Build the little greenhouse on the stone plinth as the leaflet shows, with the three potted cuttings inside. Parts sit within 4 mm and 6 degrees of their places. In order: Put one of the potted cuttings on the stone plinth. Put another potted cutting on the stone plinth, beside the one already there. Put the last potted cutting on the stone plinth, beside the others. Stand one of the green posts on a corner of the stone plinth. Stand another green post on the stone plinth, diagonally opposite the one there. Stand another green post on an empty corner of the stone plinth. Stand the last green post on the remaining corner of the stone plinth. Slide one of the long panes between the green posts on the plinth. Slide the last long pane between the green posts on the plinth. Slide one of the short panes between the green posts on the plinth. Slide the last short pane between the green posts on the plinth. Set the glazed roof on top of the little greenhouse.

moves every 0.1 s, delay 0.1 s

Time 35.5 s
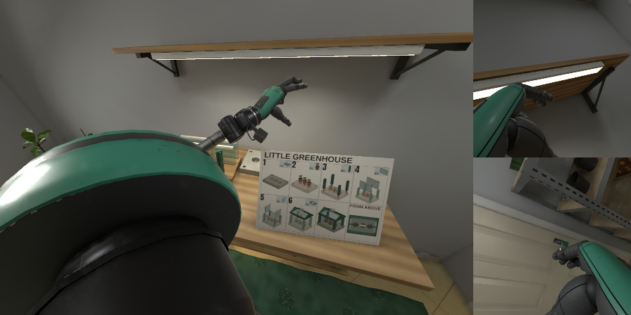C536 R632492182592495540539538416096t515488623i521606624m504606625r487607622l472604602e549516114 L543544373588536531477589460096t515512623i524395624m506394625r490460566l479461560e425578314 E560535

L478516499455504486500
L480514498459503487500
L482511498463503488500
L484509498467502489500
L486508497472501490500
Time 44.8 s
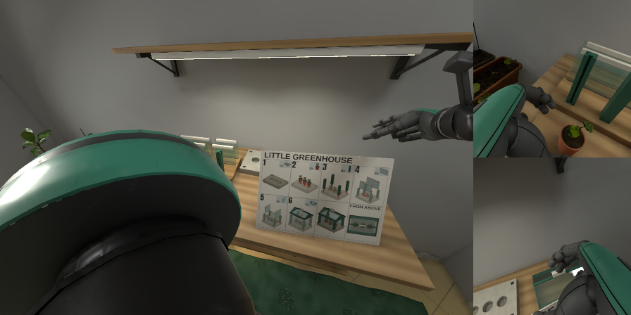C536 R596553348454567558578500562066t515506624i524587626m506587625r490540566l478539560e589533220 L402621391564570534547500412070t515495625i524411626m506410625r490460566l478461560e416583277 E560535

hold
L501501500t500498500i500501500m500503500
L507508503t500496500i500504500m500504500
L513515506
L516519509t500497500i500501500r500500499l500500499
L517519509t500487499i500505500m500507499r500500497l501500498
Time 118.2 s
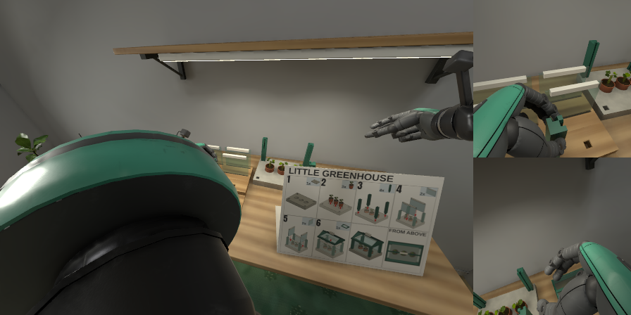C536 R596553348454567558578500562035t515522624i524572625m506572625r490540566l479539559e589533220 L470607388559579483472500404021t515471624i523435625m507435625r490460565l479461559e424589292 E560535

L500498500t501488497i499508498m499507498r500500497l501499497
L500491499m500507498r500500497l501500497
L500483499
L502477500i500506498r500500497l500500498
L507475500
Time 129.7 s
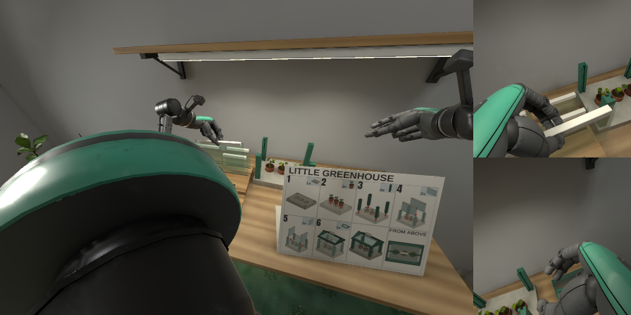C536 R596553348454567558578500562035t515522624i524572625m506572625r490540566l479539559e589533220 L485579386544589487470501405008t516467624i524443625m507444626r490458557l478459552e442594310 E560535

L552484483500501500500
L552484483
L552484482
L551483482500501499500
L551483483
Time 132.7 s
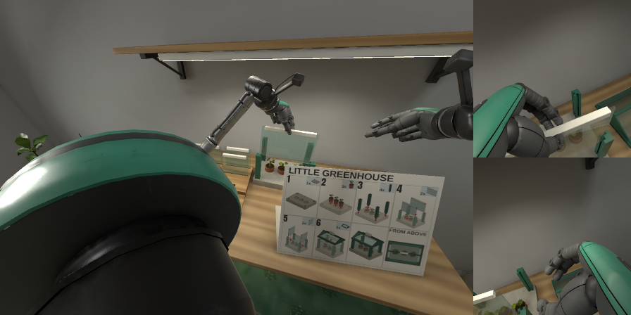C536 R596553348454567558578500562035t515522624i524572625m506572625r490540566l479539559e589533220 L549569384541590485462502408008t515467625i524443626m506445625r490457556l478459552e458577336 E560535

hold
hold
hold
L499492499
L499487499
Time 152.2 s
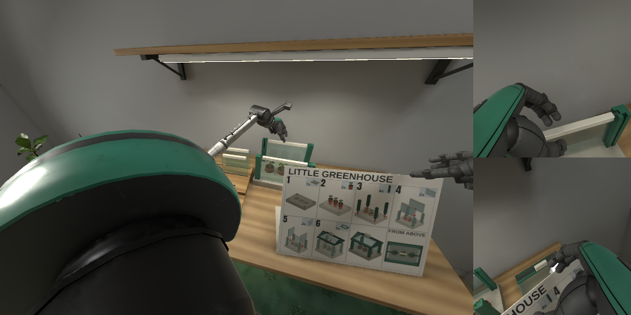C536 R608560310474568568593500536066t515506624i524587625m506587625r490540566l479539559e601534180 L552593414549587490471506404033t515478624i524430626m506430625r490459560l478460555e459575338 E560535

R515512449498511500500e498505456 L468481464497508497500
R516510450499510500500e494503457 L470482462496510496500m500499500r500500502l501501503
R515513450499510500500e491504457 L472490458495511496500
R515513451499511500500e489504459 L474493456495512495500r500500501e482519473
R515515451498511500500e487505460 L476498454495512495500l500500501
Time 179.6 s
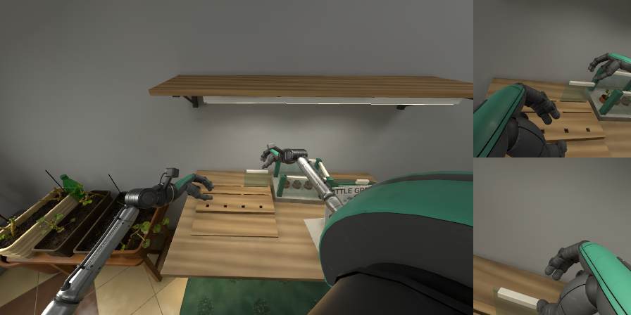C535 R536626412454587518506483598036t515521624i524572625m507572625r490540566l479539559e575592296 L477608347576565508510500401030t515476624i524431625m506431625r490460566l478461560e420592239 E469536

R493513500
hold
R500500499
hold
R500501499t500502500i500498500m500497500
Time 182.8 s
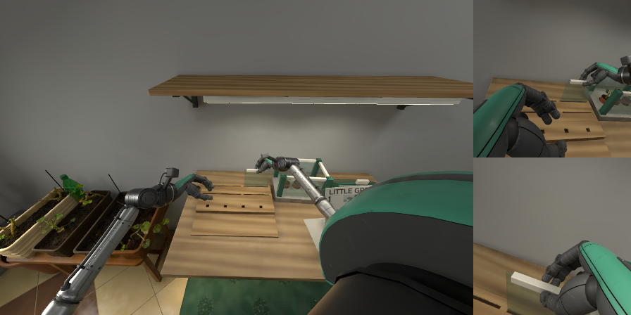C535 R531632411454587517505483598009t515533625i523557626m506556626r490540561l479540556e572594296 L477608347576565508510500401030t515476624i524431625m506431625r490460566l478461560e420592239 E469536

R494472499500512500500
R492473499501516500500r500501498l500500498
R492473499501518500500
R492472499500519500500
R492473499500519499500r500501499l500501499
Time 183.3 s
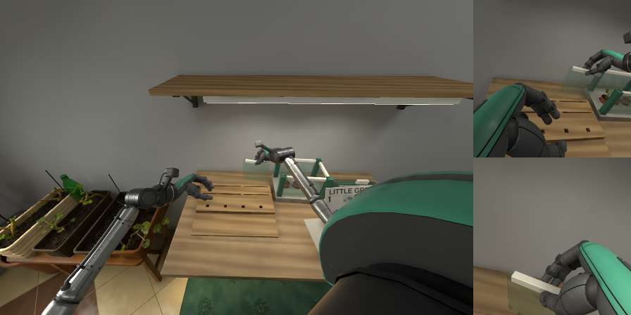C535 R529618411460587529529482594009t515533625i523557626m506555625r490541559l479540553e564598294 L477608347576565508510500401030t515476624i524431625m506431625r490460566l478461560e420592239 E469536

R494474499500519499500
R496476499500519499500
R499478499500519500500
R503480499500518500500
R507481499500518499500
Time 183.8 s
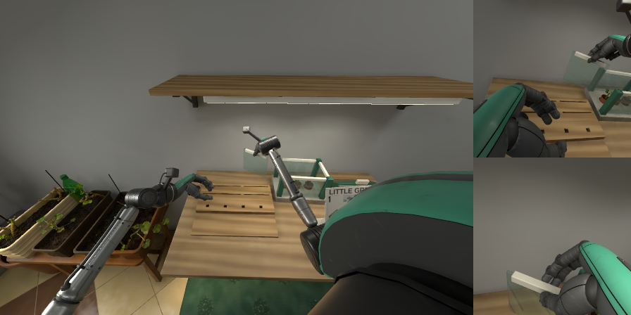C535 R528605411472587541560482578009t515533625i523557626m506555625r490542558l478541552e552599297 L477608347576565508510500401030t515476624i524431625m506431625r490460566l478461560e420592239 E469536

R511483499501519499500
R514485499501519499500
R517488499500519499500e492494509
R520489500500519500500
R523491500500519500500
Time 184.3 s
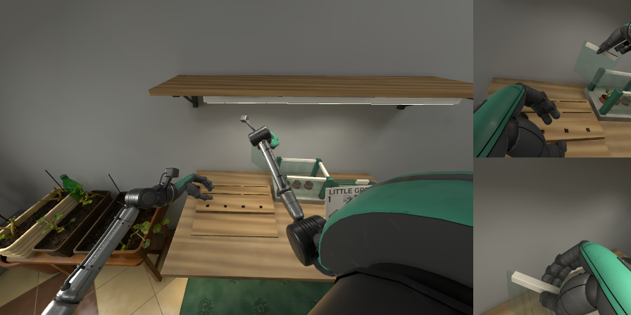C535 R535597411489587549583481553009t515533625i523557626m506555625r490542558l478541552e546596301 L477608347576565508510500401030t515476624i524431625m506431625r490460566l478461560e420592239 E469536

R525491499500518499500
R525491499500519499500
R525492500500519500500
R524492500500519500500
R524491500500519499500
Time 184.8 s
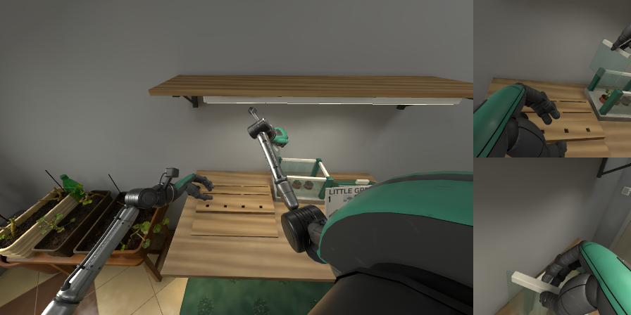C535 R549593411506587550596481522009t515533625i523557626m506555625r490542558l478541552e543592307 L477608347576565508510500401030t515476624i524431625m506431625r490460566l478461560e420592239 E469536

R524491500500518499500
R523492500500517500500
R518498500500513500500
R512503500500509499500
R506503500
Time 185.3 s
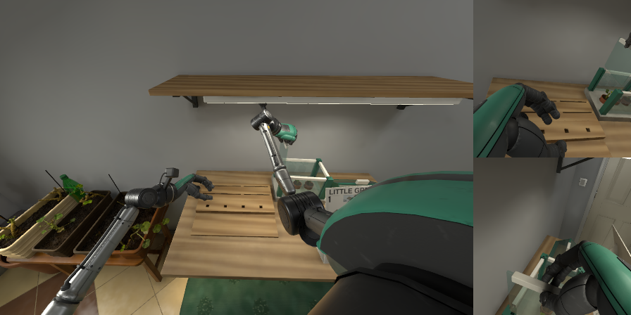C535 R561591410521586546598480494009t515533625i523557626m506555625r490542558l478541552e542586312 L477608347576565508510500401030t515476624i524431625m506431625r490460566l478461560e420592239 E469536

hold
R500499499500500500500
hold
R499500499500500501500
R499502499500499503500
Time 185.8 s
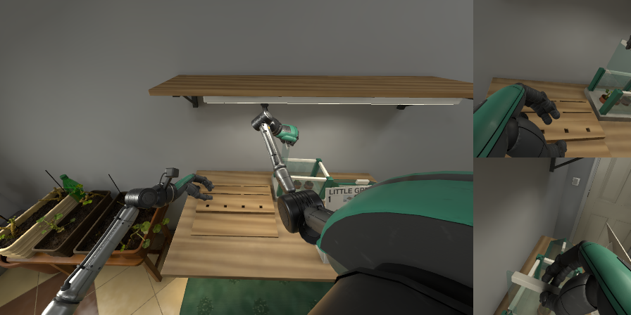C535 R562591410522586545597479491009t515533625i523557626m506555625r490542558l478541552e542586312 L477608347576565508510500401030t515476624i524431625m506431625r490460566l478461560e420592239 E469536

R500504499500499504500
R501505499500499504500
R501506499
R500504499
hold
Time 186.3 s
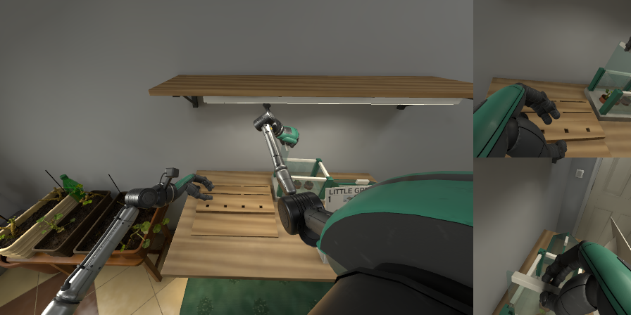C535 R562594410517587546599485493009t515533625i523557626m506555625r490542558l478541552e542588311 L477608347576565508510500401030t515476624i524431625m506431625r490460566l478461560e420592239 E469536

hold
R500499500
hold
R500501500501499501500
R501504500
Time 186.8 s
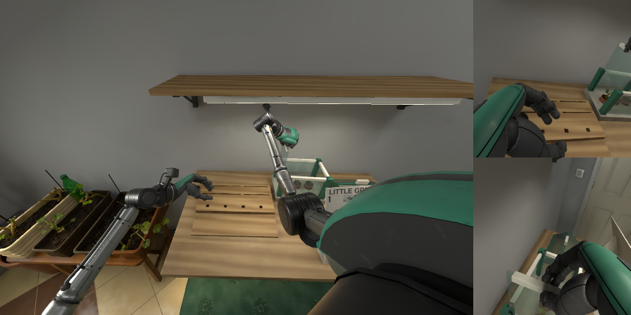C535 R562594410516587546599485493009t515533625i523557626m506555625r490542558l478541552e542588311 L477608347576565508510500401030t515476624i524431625m506431625r490460566l478461560e420592239 E469536

R501506500
R500506500
R500505500
hold
hold
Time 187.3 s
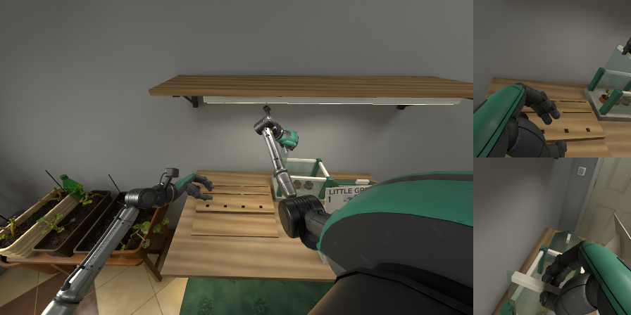C535 R562597410516587546599486493009t515533625i523557626m506555625r490542558l478541552e542589310 L477608347576565508510500401030t515476624i524431625m506431625r490460566l478461560e420592239 E469536

hold
hold
hold
R500498499
hold
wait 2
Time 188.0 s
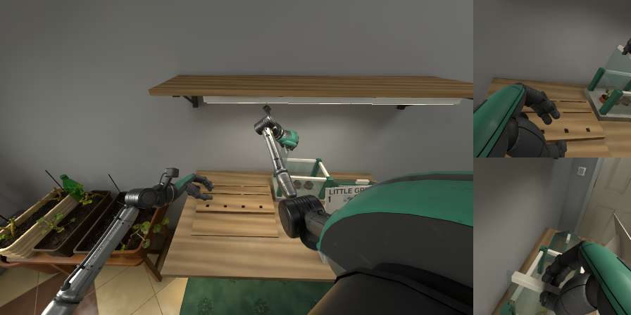C535 R562597410516587546599486493009t515533625i523557626m506555625r490542558l478541552e542589310 L477608347576565508510500401030t515476624i524431625m506431625r490460566l478461560e420592239 E469536

R500511500
R500522500
R500529499
R500529499
R499531499m500496499r500501499
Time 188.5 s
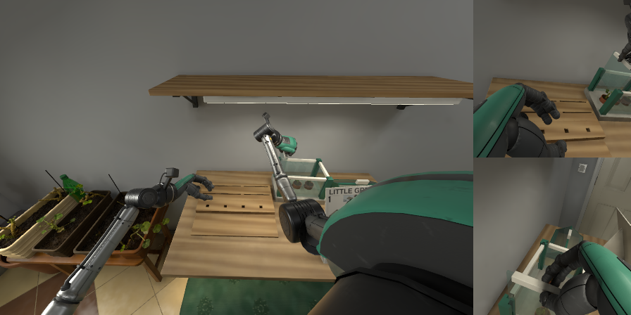C535 R562608410516587546599485493009t515533625i523557626m506555625r490542558l478541552e542591307 L477608347576565508510500401030t515476624i524431625m506431625r490460566l478461560e420592239 E469536

R499530500e504505495
R500530500
R501530499
R499529499
R499527499
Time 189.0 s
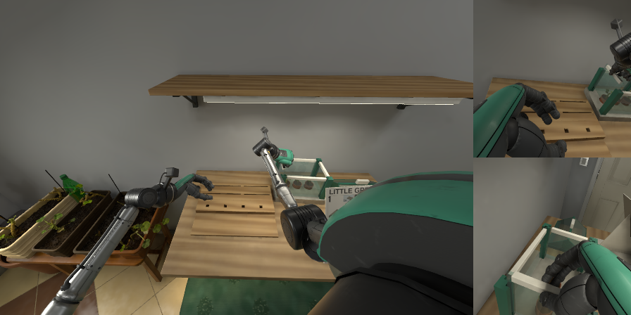C535 R562624410516587546599485493009t515533625i523557626m507555626r490543557l478541552e543593305 L477608347576565508510500401030t515476624i524431625m506431625r490460566l478461560e420592239 E469536

R500519500
R500512500
R500505500
hold
hold
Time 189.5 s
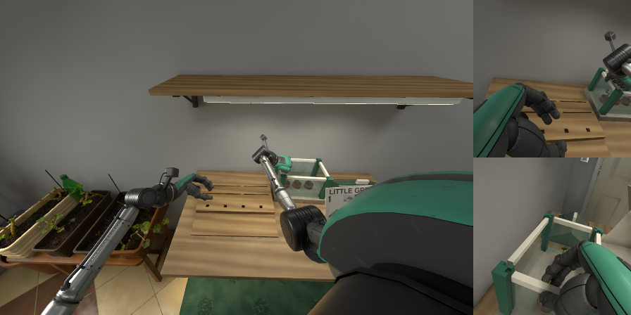C535 R562630410516587547599485493009t515533625i523557626m507555626r490543557l478541552e543593305 L477608347576565508510500401030t515476624i524431625m506431625r490460566l478461560e420592239 E469536

Rt500504499i500499500m500498499 L495495498500497499500e493498497
R500499499t499500500i500499500m500499500 L490490497500493499500e489498493
R500498499t500499500i500501500m500501500 L487488496500491500500
R500496498t500498500i500502500m500502500 L487488495500491500500
R500486495t500498500i500503500m500503500 L487487495500491500500
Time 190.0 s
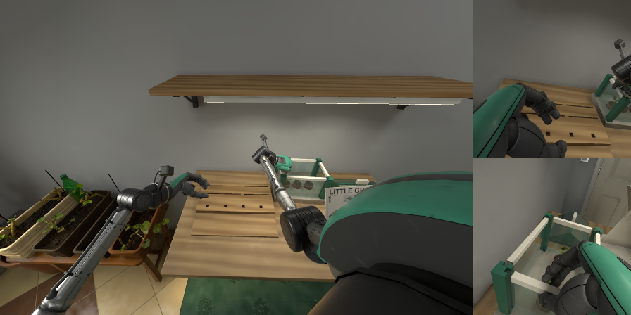C535 R562629410516587546599485494012t515531625i523558626m507557626r490543557l478541552e543594304 L472603346575564517522500402030t515476624i524431625m506431625r490460566l478461560e416592235 E469536

R500474492501498501500t500497500i500503500m500503500 L487487496500491500500
R501462492503493502500t500493500i500508500m500511500r500499502l500499502 L489487496500491500500
R503457493505488504500t500489499i500513499m500515499r500500504l500500503 L490490496500492499500
R506461488506485506500t500488499i500514499m500516499r500499504l500500504 L494494498
R508471482506484506500t500493500i500510500l500500503 L498497499500499500500
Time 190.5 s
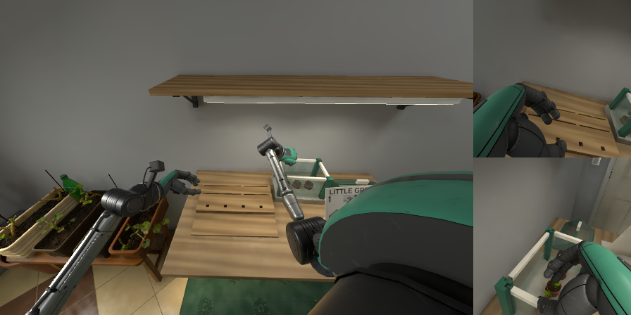C535 R562611406503585553599491508037t515520624i523571625m507572625r490542561l478541555e548599297 L466598345572564527535500406030t515476624i524431625m506431625r490460566l478461560e415594232 E469536

R509479476507483506500t500497500r500500502e525516466
R510483473507483506500r500500502l500500502
R511484472507483506500 L501500500
R511485472507483506500r499500502l500500501
R511486472507483506500
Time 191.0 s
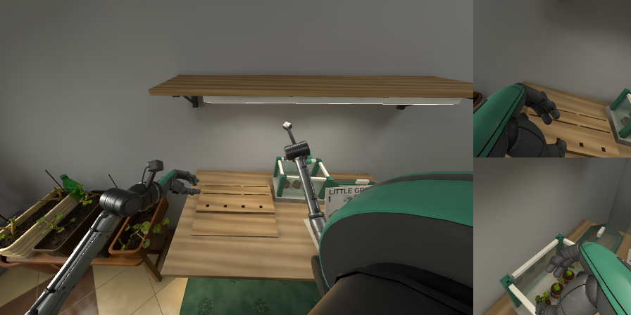C535 R566602392477576560593498537045t515517624i524576626m507577625r490541563l478541558e560606278 L466598345572564527535500406030t515476624i524431625m506431625r490460566l478461560e415594232 E469536

R511486472507483506500r500500502
R510486472507483506500l501499501e524499463
R510486472507483506500r500499501
R510486473507484506500r500499501
R510487475506485506500l500499501
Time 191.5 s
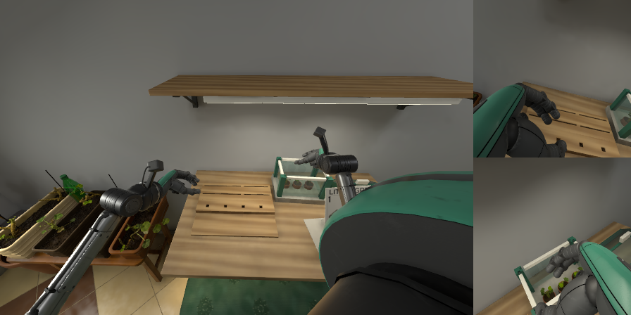C535 R571594377452565559577500564045t515517624i524576626m507577625r490541566l479540559e571606258 L466598345572564527535500406030t515476624i524431625m506431625r490460566l478461560e415594232 E469536

R508489480505487505500
R505492486504490504500
R502496493
hold
hold
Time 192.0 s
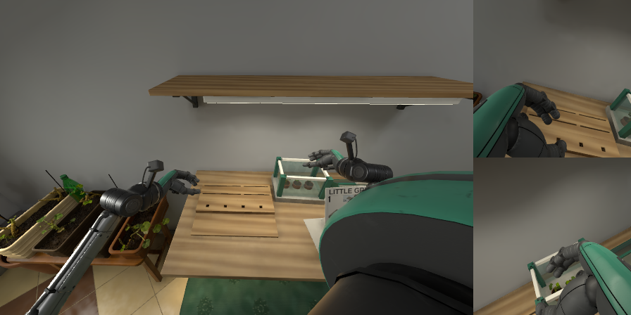C535 R573590371440559555567500574045t515517624i524576626m507577625r490540566l478539560e576603251 L466598345572564527535500406030t515476624i524431625m506431625r490460566l478461560e415594232 E469536

Rl501500500
hold
hold
hold
R500501500
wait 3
B500499500
B498498501
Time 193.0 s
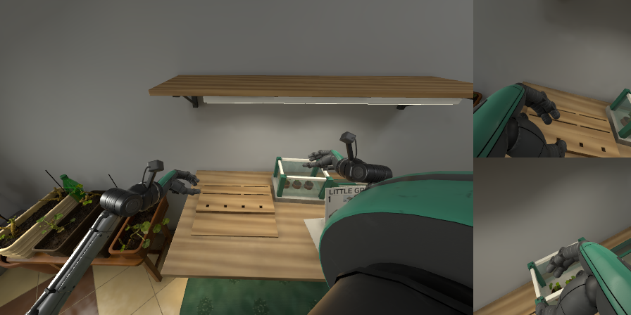C535 R573591371440559555568500574045t515517624i524576626m507577625r490540566l479539560e575604251 L466598345572564527535500406030t515476624i524431625m506431625r490460566l478461560e415594232 E469536

B496496502
B493493503
B491490504
B489488506
B487486507
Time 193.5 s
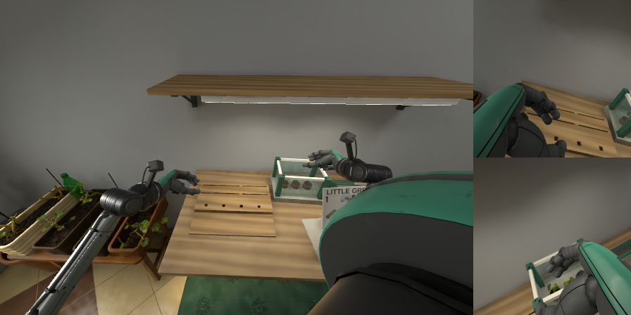C535 R573591371440559555568500574045t515517624i524576626m507577625r490540566l479539560e576604251 L466598345572564527535500406030t515476624i524431625m506431625r490460566l478461560e415594232 E469536

B485484507
B483481508
B482479510
R501500500 B480477511
B478476511
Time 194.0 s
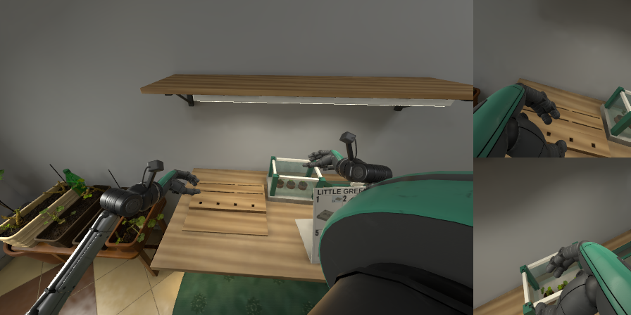C535 R573591371440559555568500574045t515517624i524576626m507577625r490540566l479539560e576604251 L466598345572564527535500406030t515476624i524431625m506431625r490460566l478461560e416594232 E469536

B476474512
B474472513
B473470513
B472468514
B471467515
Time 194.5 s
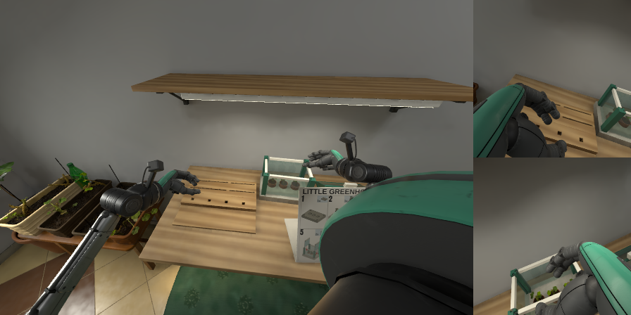C535 R573590371440559555568500574045t515517624i524576626m507577625r490540566l479539560e576604252 L467598345572564527535500406030t515476624i524431625m506431625r490460566l478461560e416594232 E469536

B469466515
B468465515
B468464516
B468464517
B467463517
